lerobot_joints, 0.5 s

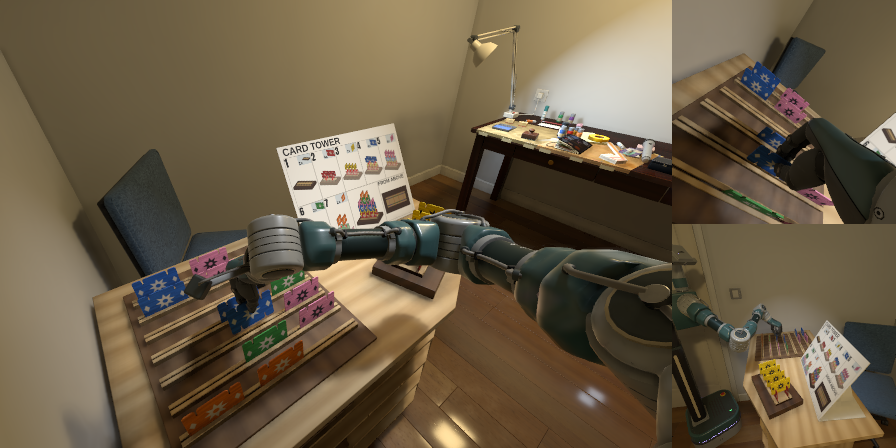R joints 40 57 -41 115 33 -92 69, 537 -278 94, 0 0 -100, 87 -49 0, 0, tips 15 38 124, 23 51 125, 6 51 125, -9 40 59, -21 39 53. Torso joints 664. Base. Camera 253 30 544, 29 -78 -56, -93 -36 2
{"j1.pos": 40.1, "j2.pos": 56.5, "j3.pos": -41.2, "j4.pos": 114.9, "j5.pos": 32.8, "j6.pos": -91.5, "j7.pos": 69.1, "grip.pos": 0, "thumb_x.pos": 15.0, "thumb_y.pos": 38.4, "thumb_z.pos": 123.7, "index_x.pos": 23.2, "index_y.pos": 51.0, "index_z.pos": 125.2, "middle_x.pos": 6.1, "middle_y.pos": 51.0, "middle_z.pos": 125.0, "ring_x.pos": -9.4, "ring_y.pos": 39.7, "ring_z.pos": 58.7, "little_x.pos": -21.0, "little_y.pos": 39.3, "little_z.pos": 53.3, "t1.pos": 663.7, "forward.pos": 0.0, "left.pos": 0.0, "turn_left.pos": 0.0}

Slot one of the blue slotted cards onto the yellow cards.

{"j1.pos": 37.7, "j2.pos": 70.1, "j3.pos": -32.3, "j4.pos": 121.2, "j5.pos": 45.2, "j6.pos": -88.8, "j7.pos": 64.8, "grip.pos": 0, "thumb_x.pos": 16.1, "thumb_y.pos": 49.5, "thumb_z.pos": 119.7, "index_x.pos": 22.0, "index_y.pos": 45.8, "index_z.pos": 122.3, "middle_x.pos": 5.8, "middle_y.pos": 45.8, "middle_z.pos": 121.7, "ring_x.pos": -10.0, "ring_y.pos": 42.4, "ring_z.pos": 56.2, "little_x.pos": -21.0, "little_y.pos": 40.3, "little_z.pos": 51.3, "t1.pos": 663.6, "forward.pos": 0.0, "left.pos": -0.1, "turn_left.pos": 0.0}
